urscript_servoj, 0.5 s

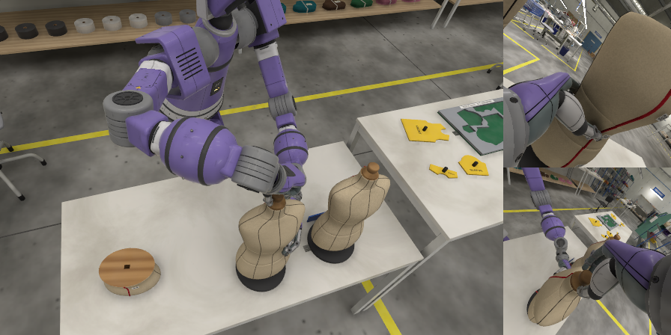R joints -45 124 70 75 136 -78 -66, 519 -277 1151, 0 0 -100, 17 99 0, 36, tips 16 21 124, 24 72 126, 6 72 126, -10 40 66. L joints 55 -4 -52 58 90 -16 13, 522 -253 912, -15 -96 -25, -99 15 0, 88, tips 15 1 125, 21 -105 125, 4 -100 125, -13 -103 122. Torso joints 476. Base. Camera 715 -674 1788, -36 51 -78, 76 65 7
servoj([-0.7882, 2.1604, 1.2277, 1.3032, 2.3716, -1.3605, -1.1486]) # right
rq_move(161) # right
set_thumb([0.016, 0.021, 0.124]) # right
set_index([0.024, 0.072, 0.126]) # right
set_middle([0.006, 0.072, 0.126]) # right
set_ring([-0.010, 0.040, 0.066]) # right
servoj([0.9591, -0.0731, -0.9119, 1.0210, 1.5774, -0.2857, 0.2226]) # left
rq_move(20) # left
set_thumb([0.015, 0.001, 0.125]) # left
set_index([0.021, -0.105, 0.125]) # left
set_middle([0.004, -0.100, 0.125]) # left
set_ring([-0.013, -0.103, 0.122]) # left
set_torso([0.476])
set_base([0.000, 0.000, 0.0000])

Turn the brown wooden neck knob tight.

servoj([-0.7829, 2.1531, 1.2229, 1.3132, 2.3680, -1.3518, -1.1263]) # right
rq_move(230) # right
set_thumb([0.015, 0.029, 0.125]) # right
set_index([0.024, 0.062, 0.126]) # right
set_middle([0.006, 0.061, 0.126]) # right
set_ring([-0.010, 0.041, 0.066]) # right
servoj([0.9621, -0.0720, -0.9204, 1.0230, 1.5661, -0.2835, 0.2394]) # left
rq_move(59) # left
set_thumb([0.018, -0.033, 0.123]) # left
set_index([0.021, -0.090, 0.128]) # left
set_middle([0.004, -0.092, 0.126]) # left
set_ring([-0.013, -0.101, 0.122]) # left
set_base([0.000, 0.000, -0.0001])
